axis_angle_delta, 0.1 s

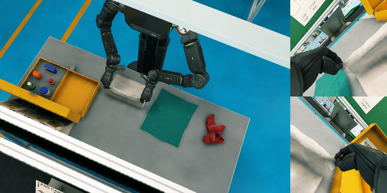R 408 -125 132, 19 0 -98, 98 0 19, 0, tips 14 39 102, 21 47 105, 4 44 103, -9 36 47, -18 35 42. L 400 126 132, 19 0 -98, -98 0 -19, 0, tips 15 -40 101, 19 -49 105, 6 -44 103, -8 -36 47, -18 -35 42. Base. Camera 1054 310 1894, -36 -10 -93, -40 92 6

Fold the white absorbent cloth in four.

right position: -0.3 0.0 0.0; rotation: -0.08 -1.00 0.02 1.0; thumb: 0.2 2.0 -1.1; index: -0.4 -1.3 -0.6; middle: 0.0 -0.9 -0.5; ring: 0.0 0.0 0.0; little: 0.1 -0.1 0.1
left position: -0.3 -0.1 0.0; rotation: -0.04 -1.00 -0.06 0.7; thumb: 0.1 -1.8 -1.0; index: -0.1 1.4 -0.5; middle: -0.2 0.8 -0.4; ring: 0.0 0.1 0.1; little: 0.1 0.1 0.1
base: 0.0 0.0 0.0
